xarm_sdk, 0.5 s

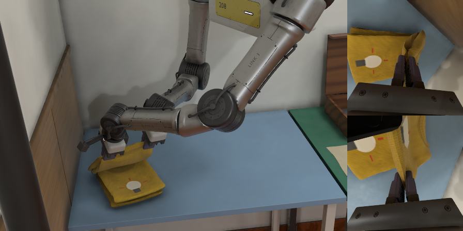R 354 -127 148, 8 -45 -89, -11 -89 44, 8. L 487 -143 148, 8 -45 -89, -11 -89 44, 7. Base. Camera 901 1061 907, -43 -78 -45, -86 51 -7
right.set_servo_cartesian([353.8, -126.9, 148.4, 153.5, -6.7, -3.5])
right.set_gripper_position(68)
left.set_servo_cartesian([487.2, -142.8, 148.4, 153.4, -6.7, -3.5])
left.set_gripper_position(66)
base.move(0.0, 0.0, 0.0)

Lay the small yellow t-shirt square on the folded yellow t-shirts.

right.set_servo_cartesian([358.6, -108.4, 130.8, 152.2, -4.3, -4.5])
right.set_gripper_position(46)
left.set_servo_cartesian([492.0, -123.9, 130.2, 152.5, -4.7, -4.2])
left.set_gripper_position(38)
